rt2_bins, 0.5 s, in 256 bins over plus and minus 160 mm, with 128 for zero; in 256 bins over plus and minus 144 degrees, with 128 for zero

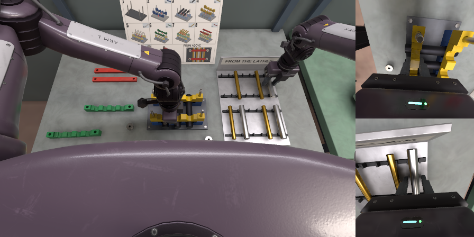R 552 -427 20, -1 0 -100, 1 -100 0, 35. L 361 24 62, 0 0 -100, 100 1 0, 22. Base. Head 0 68. Camera 114 -2 670, 37 0 -93, 0 -100 0

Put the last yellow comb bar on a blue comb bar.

0 128 128 128 128 128 128 254 128 128 124 128 128 128 168 128 128 128 128 128
